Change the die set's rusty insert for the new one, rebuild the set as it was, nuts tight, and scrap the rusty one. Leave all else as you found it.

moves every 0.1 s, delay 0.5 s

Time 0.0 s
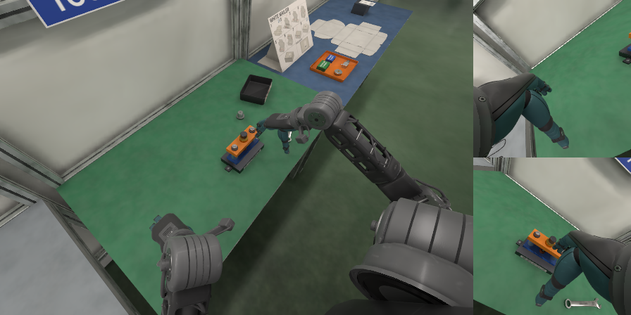C556 R530635356499600500422499563096t515488623i521606624m504606625r487607622e616623291 L466634279500600501578500437096t515512623i521394624m504394625r487393622e466643195

hold
Lm500502500
Li498500500m500519499r500511501
Li496500500m500544485r500542494
Li495500500m502555462r502564467
Lm502542456r503552448
Li498500500m502518468r503524455
Lr501503475
Lm500501494r500500492
Lm500500496r500500496
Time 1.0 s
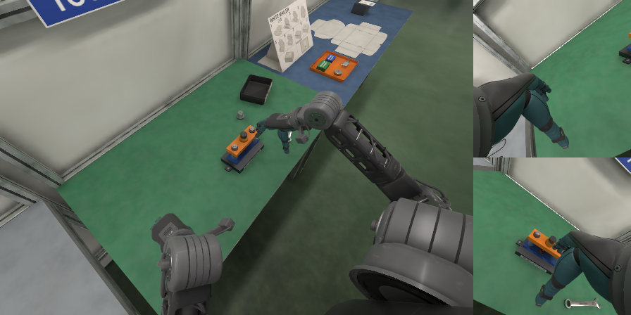C556 R530635356499600500422499563096t515488623i521606624m504606625r487607622e616623291 L466634279500600501578500437081t515512623i517394624m504438610r488436614e466643195

Rm500498500
Ri498500500m500481499r500489501 Lm500500498
Ri496500500m500456485r500458494
Ri495500500m502444462r502436467
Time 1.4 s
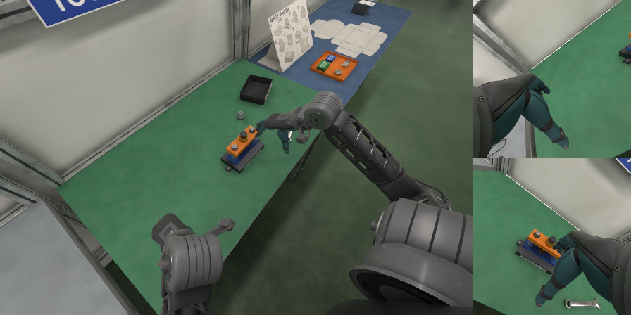C556 R530635356499600500422499563096t515488623i521606624m504606625r487607622e616623291 L466634279500600501578500437072t515512623i516395624m506456578r490460568e466643195

Rm502458456r503448447
Ri498500500m502482468r502477457
Rr501496478
Rm500499494r500499493
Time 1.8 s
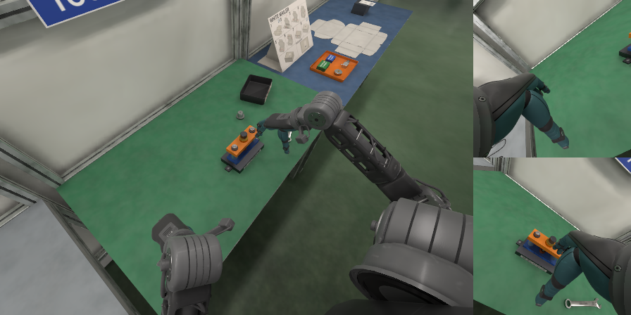C556 R530635356499600500422499563092t515488623i519606624m504585623r487591622e616623291 L466634279500600501578500437072t515512623i516395624m506456574r490460566e466643195

Rt500501500i500499500m500500496r500500495 Lt500499500i500501500
R498500499t500512501i500489501 L498499500500503500500t500488501i500511501e492499498
R495499496500499500500t500514501i500488501m500500498r500501498 L496499499500509500500i500512501e481497495
R489498492500498500500t500515501i500485501 L492498499500514500500t500485501i500515501e476496491
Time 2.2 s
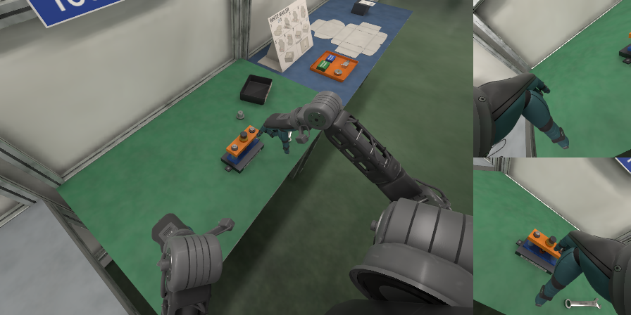C556 R530635356499600500422499563072t515488623i516605624m506544579r490540571e616623291 L466634279500600501578500437072t515512623i516395624m506456574r490460566e466643195

R483497488500497500500t500513500i500486500 L490497499500517500500t500487500i500514500
R476496483500496500500t500513500i500487500 L490497499500519500500t500487500i500514500e477496488
R470495479500495500500t500513500i500488500 L491497499500519500500t500487500i500512500e467491486
R466495476500494500500t500512500i500488500 L490497498500519500500t500488500i500512500e459485485
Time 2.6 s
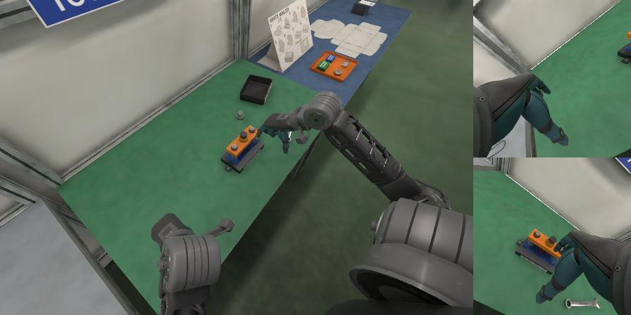C556 R529635355499600500422499563057t515498624i516596625m506544575r490540567e616623292 L465634279500600500574500433058t515503624i516404625m506456574r490460566e463643194

R465494475500493500500t500510500i500488500 L489497498500519499500t500490500i500512500e458482484
R465494475499494500500t500509500i500489500 L490497498500520499500t500491500i500511500e466484485
R465494475499494501500t500509500i499496500 L490496499500520499500t500491500i499504500e477489487
R465494476500494501500t500503500i499496500 L490497499500519499500t500499500i499502500
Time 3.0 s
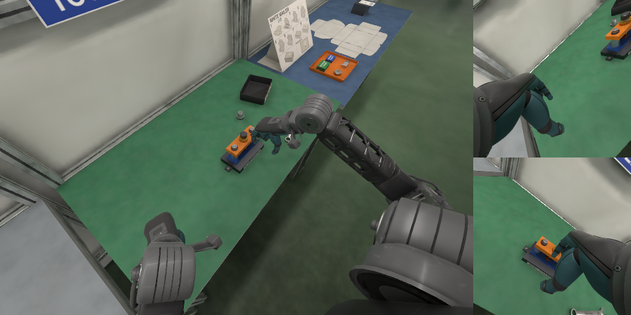C556 R520634348500600500419500558033t515513624i516579625m506544574r490540566e614622297 L461633278500600500554500416034t515488624i516421625m506456574r490460566e452640189

R465495475500493500500t500504500 L490498499500519500500t501493498i501509498m500500499r500499499
R465495475500493500500t500502499i500495499r500500499 L490498499500519500500t500497500i500502500m500500501r500499500
R465496475500494501500t500509498i501489498m500500497r500500497e467505518 L490497499500519500500t500490498i501508498m500500499r500500499
R465497475499494501500t500501500i500499500m500500501r501500500e462511512 L490498498500519499500t499500501i499497501m500500501r500500501
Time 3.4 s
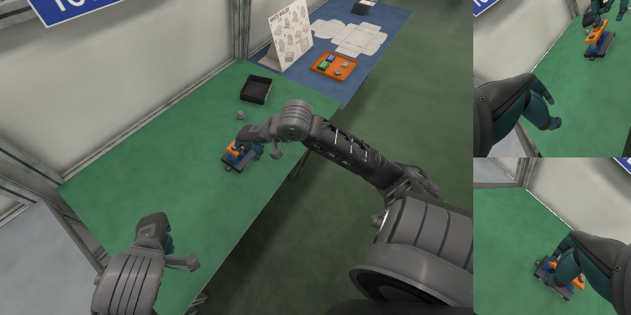C556 R505631338500600500414500551015t515525625i516567625m506543574r490540566e608619308 L457631277500600500527500404016t515476624i516433625m506456574r490460566e437634183

R465497474499493500500i500503501m500500501r500500501e459513509 L490498498500519499500t500495499i500506499m500500499r500500499
R465497475500493500500i499506501 L490498498500519500500t500503501i499496501m500500501r500500501
R465497475500494501500 L490498499501520500500
R465498475499494501500 L490499499500519500500
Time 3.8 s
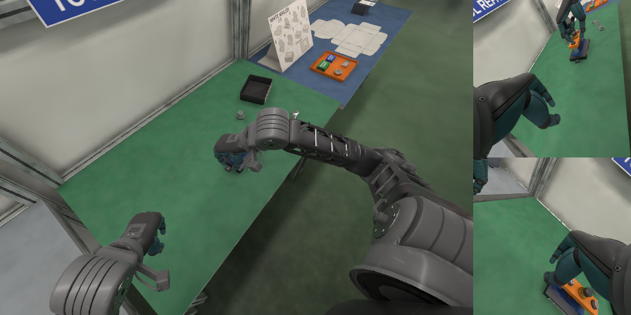C556 R490629327500600500410500543008t515530624i515562625m506543573r490540565e596617318 L453630277500600500500500400008t515470624i516438625m506457574r490459565e433631180

R465499474499494500500 L490498499500519500500
R465499475500494500500 L490498499500519500500
R465499475500494501500 L490498498500519500500
R466499475500493501500 L491499498500520500500
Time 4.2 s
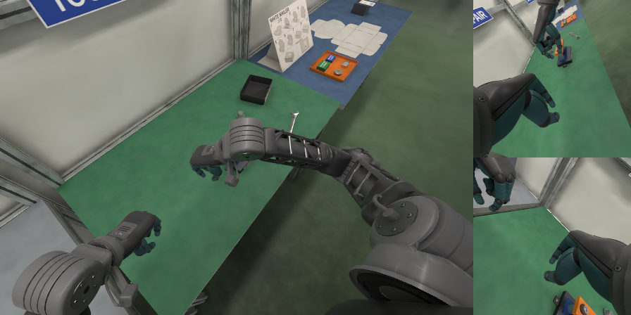C556 R476628317500600500406500534010t515529624i515564625m506544574r490540566e578623321 L449630276500600500471500404007t515469624i515437625m506457574r490460566e429628178

R466499475500494500500 L491499499500520500500
R469499478500494500500 L490499500500519500500
R474499481500495500500 L490499499500519500500
R482499486500497501500 L491499498500519500500
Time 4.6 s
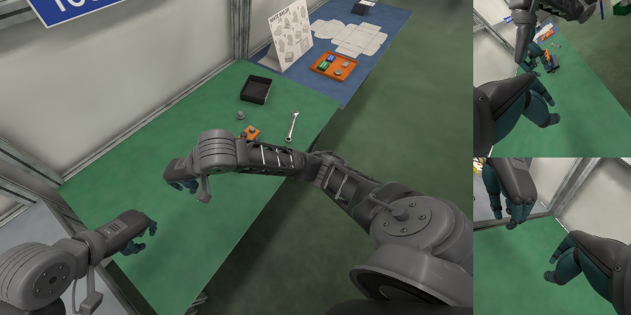C556 R461628306500600500403500525010t515529624i515564625m506544574r490540566e560626320 L444629276500600500446500416009t515471624i515436625m506456575r490460566e425624179

R488499491500498501500 L491499498500519500500
R494500496 L490500499500519500500
L490500499500519500500
R500500500 L491500499499520500500e490482510
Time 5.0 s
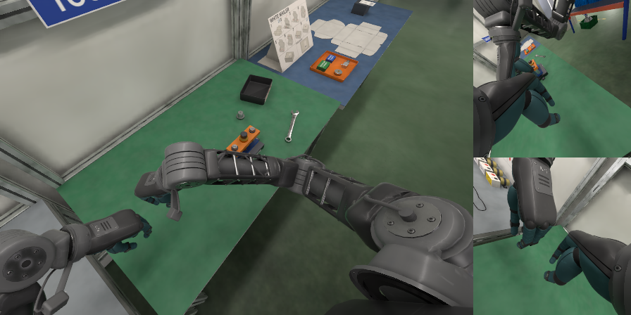C556 R448628297500600500401500517010t515529624i515564625m506544574r490540566e546626317 L440628275500600500424500435009t515471624i515436625m506456575r490460566e423621183

L491500499499520500500e485474507
L489499499500519500500e484471505
L490499498500519500500e487472506
L491500498500519500500e489473507
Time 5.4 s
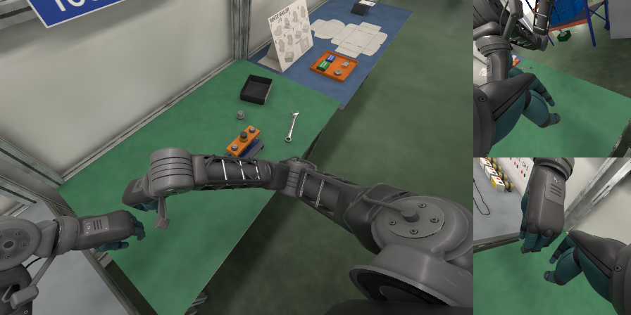C556 R444628294500600500401500515010t515529624i515564625m506544574r490540566e542626316 L436628275500600501409501458009t515471624i515436625m506456575r490460566e421617187

R500500500 L491499499500519500500e491473509
L491499499500517500500e493475509
L492499499500515500500e495478509
L495500499500510500500e497486506
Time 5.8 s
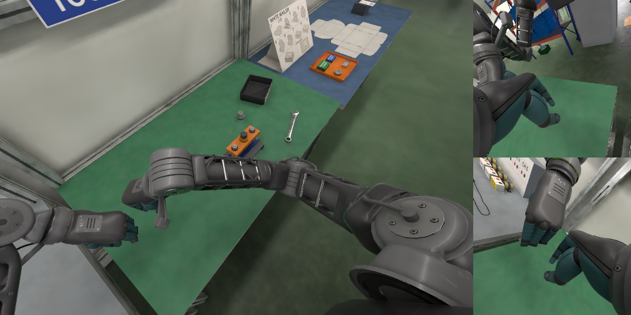C556 R444628294499600500401499515010t515529624i515564625m506544574r490540566e542626316 L432628274500600500401500486009t515471624i515436625m506456575r490460566e416605190

L498500500500505500500e499494503
hold
hold
hold
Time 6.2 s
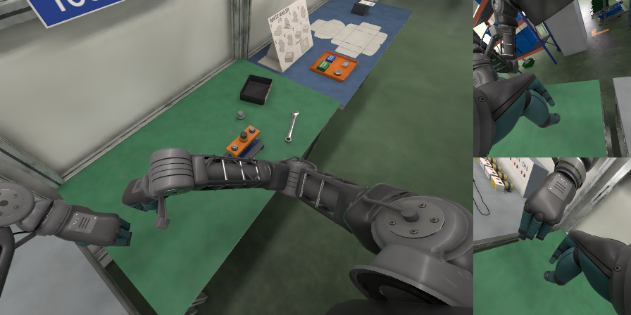C556 R444628294499600500401499515010t515529624i515564625m506544574r490540566e542626316 L429628274500600500401500511009t515471624i515436625m506456575r490460566e412595194

hold
B500495500
B500486500
B500476500
B500467500
B500459500
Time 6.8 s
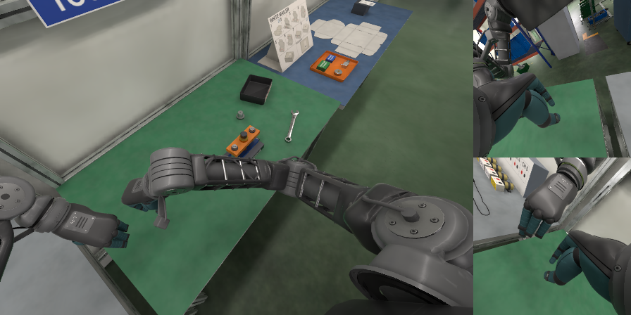C556 R444627294499600500401499515010t515529624i515564625m506544574r490540566e542626316 L428628274500600500401500516009t515471624i515436625m506456575r490460566e412593195

B500451500
B500444499
B501439499
B501435500
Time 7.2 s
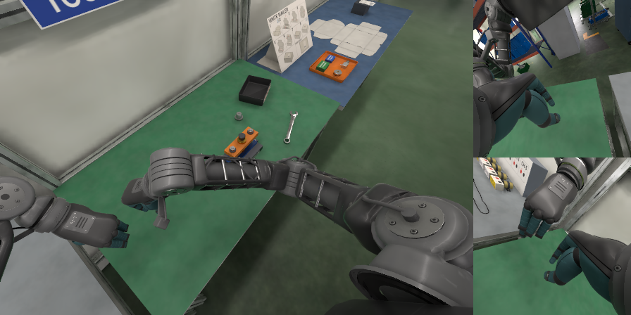C556 R444627294499600500401500515010t515529624i515564625m506544574r490540566e543626318 L428628274500600500401500516009t515471624i515436625m506456575r490460566e413593196

B500432500
B500429500
B500428499
B500429499
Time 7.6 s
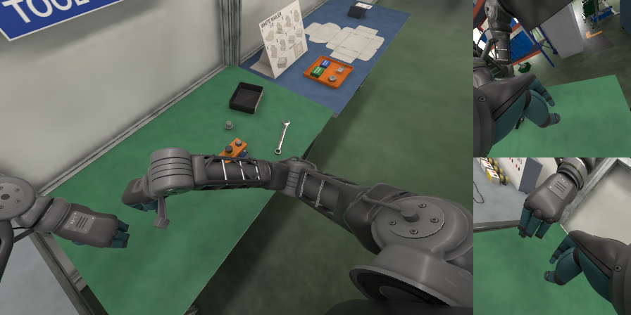C556 R444627294499600500401500515010t515529624i515564625m506544574r490540566e544626319 L428628274500600500401500516009t515471624i515436625m506456575r490460566e414593197

B501431500
B501435500
B500439500
B500444499
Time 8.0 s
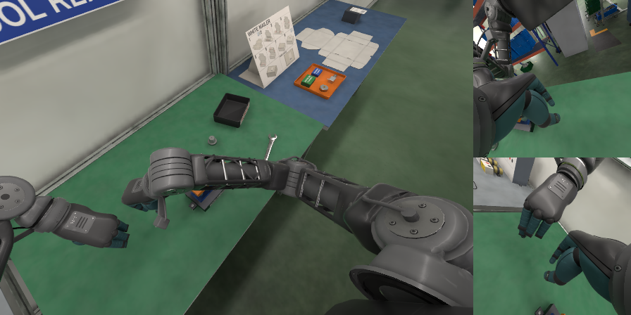C556 R444627294500600500401500515010t515529624i515564625m506544574r490540566e545626319 L428628274500600500401500516009t515471624i515436625m506456575r490460566e415593198

B500450500
B500458500
B501467500
B501476500
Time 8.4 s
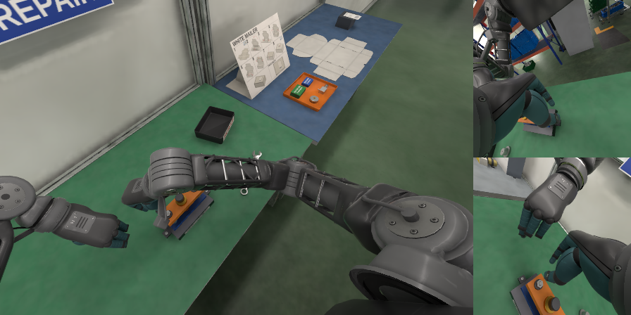C556 R444627294499600500401499515010t515529624i515564625m506544574r490540566e544626318 L428628274500600500401500516009t515471624i515436625m506456575r490460566e414593197

B500484500
hold
hold
hold
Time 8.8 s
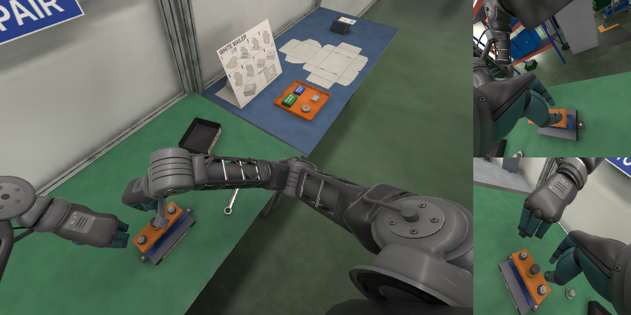C556 R444627294500600500401500515010t515529624i515564625m506544574r490540566e543626317 L428628274500600500401500516009t515471624i515436625m506456575r490460566e413593196

hold
hold
hold
hold
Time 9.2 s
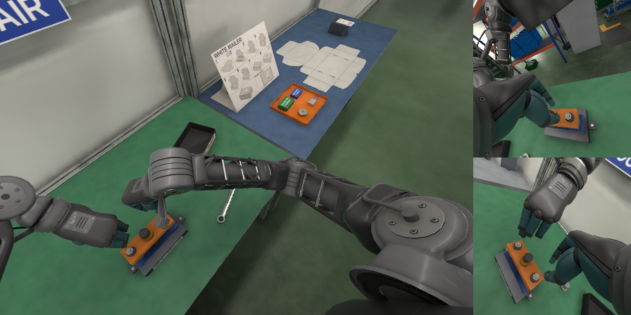C556 R444627294500600500401500515010t515529624i515564625m506544574r490540566e542626316 L428628274500600500401500516009t515471624i515436625m506456575r490460566e412593194

hold
R500504500 L500504500
R501509500 L501509500
R501516500 L501516499
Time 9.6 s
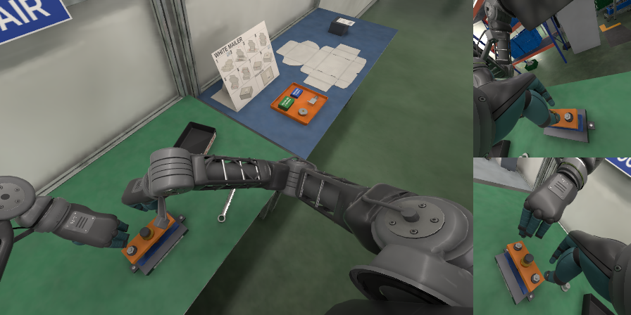C556 R444627294500600500401500515010t515529624i515564625m506544574r490540566e542626316 L428628274500600500401500516009t515471624i515436625m506456575r490460566e412593195

R502520500 L502520499
R501518500 L501518500
R501512500 L501513500
R500506500500499500500 L500506500
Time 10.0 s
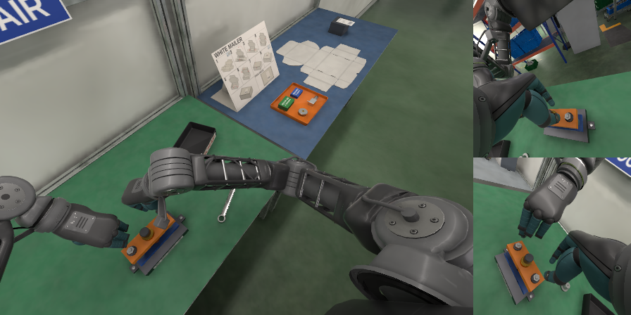C556 R444628294499600500401499515010t515529624i515564625m506544574r490540566e543627316 L428629274500600500401500516009t515471624i515436625m506456575r490460566e412594194

hold
L500500500500499500500
hold
hold
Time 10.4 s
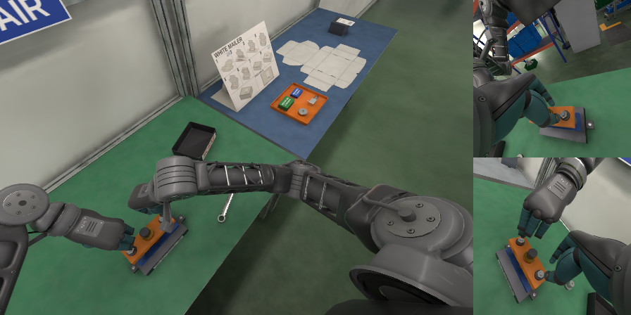C556 R445636294500600500401500515010t515529624i515564625m506544574r490540566e546629315 L429636274500600500401500516009t515471624i515436625m506456575r490460566e413597194

R500506500500501500500 L500505500
R500512500 L500511499
R501519500500501499500 L501517499500499500500
R501520500 L501518499
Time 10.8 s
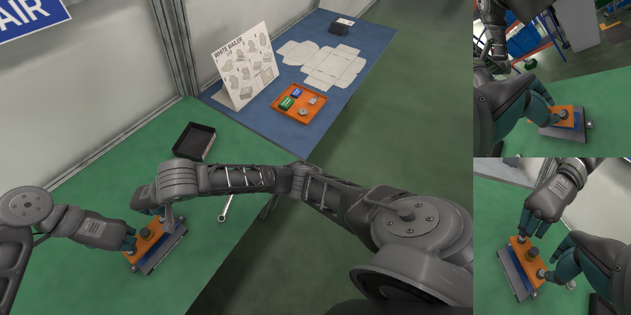C556 R445637294500600500401500514010t515529624i515564625m506544574r490540566e547629315 L429637274500600500401500515009t515471624i515436625m506456575r490460566e413598194

R500517500 L500515499
R500511500 L500511500
R500506501
hold
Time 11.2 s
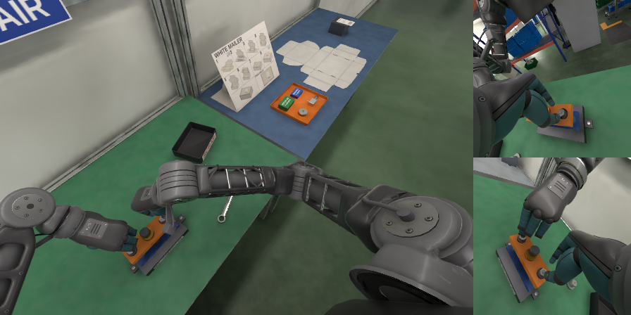C556 R445640294500600500401500515010t515529624i515564625m506544574r490540566e548630314 L429640273500600500401500515009t515471624i515436625m506456575r490460566e414599193

hold
hold
hold
Rt500505500i501495500 Lt500495500i500504500
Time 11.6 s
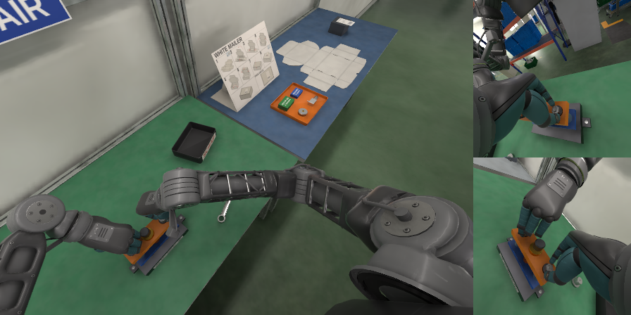C556 R445646294501600500401501516010t515529624i515564625m506544574r490540566e551632313 L429646273500600500401500514009t515471624i515436625m506456575r490460566e414601193

hold
Rt500505500i501495500 Lt500495500i501504500
Rt500505498i500495498 Lt500501500i500503500
Rt501509497i501492497m500500498r500500498 Lt500491497i501509497m500500499r500500499
Rt500512497i501490497m500500497r500500497 Lt502481493i503518493m500500497r500500497
Rt501512497i502489497m500500497 Lt503474490i505524490
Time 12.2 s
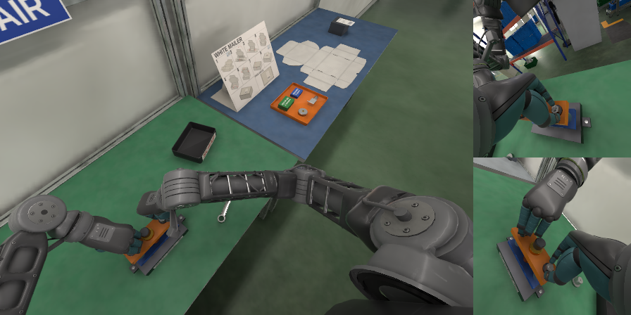C556 R445646295500600500401500516008t515530625i516563626m506544574r490540566e551632313 L429646273500600500401500514007t515469624i515437625m506456575r490460566e414601193

Rt501513497i502489497m500500497r500500497 Lm500500497r500500497
R500500500500498500500t501514496i502488496m500500497 L500500500500498500500m500500497r500500497
R500500500500495500500t501516495i502487495m500500497r500501498 L499500500500494500500m500500497r500500497
R500500500500489500500t501516495i502485495m500500497r500501498 L499500500500488500500t503475490m500500497r500500497
R500500500500483500500t501517494i502484494m500500497r500501498 L500500500500483500500e495502484
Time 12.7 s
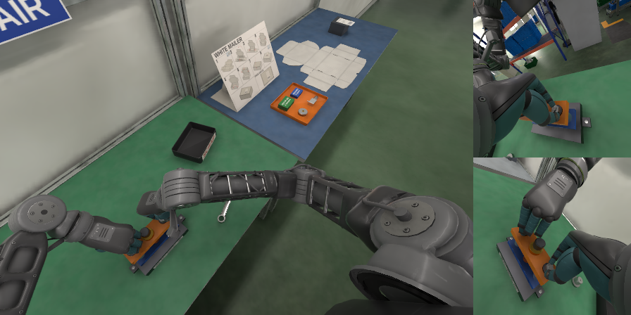C556 R445646295500600500401500516004t515532624i516560625m506544572r490540564e551632313 L429646273500600500401500514004t515467624i516440625m506456573r490460564e414601193

R500501499500478500500t501518494i503483494r500501498 L500501500500478501500m500500497r500499497
R500501499500474500500t500519493i503482493m500500498r500501498 L500500500500474500500
R500501499500470500500t499520493i504481493 L499500501500470500500
R500501499499466500500t497521492i504480492m500500498 L499501501500467500500t508475490i504522490m500500497r500499498
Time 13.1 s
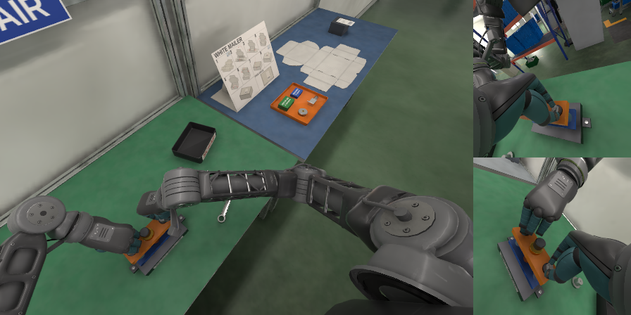C556 R445646295500600500401500511004t516533625i516559625m506544569r490541561e551631314 L429646273501600500400500508003t515466624i516441625m506456569r490460561e414602191

R500501499499462500500t497522491i504479491r500500499 L499501501501462501500
R501501499500456499500t499523491i502478490m500501499 L499501500501456501500
R501501499500453499500 L499501500500452500500t510475490m500499498r499499499e498500464
R501501500500452500500t504524490i501476489m500501499r500501499 L499501500500452500500
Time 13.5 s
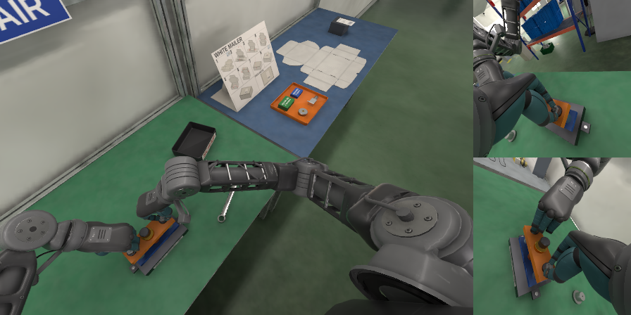C556 R445646295500600501403500477004t519533624i516559625m506544566r490542559e551627318 L429645273500600500403500475003t511466624i516441625m506456566r490459558e412604181

R501501500500452500500 L500501500501453500500
R500501501500453500500t507525490m500500499r500501499 L501501500501453500500
R499500501500453500500 L501501500500453500500t510474490
R500500500501452500500e461474496 L502501501500452500500
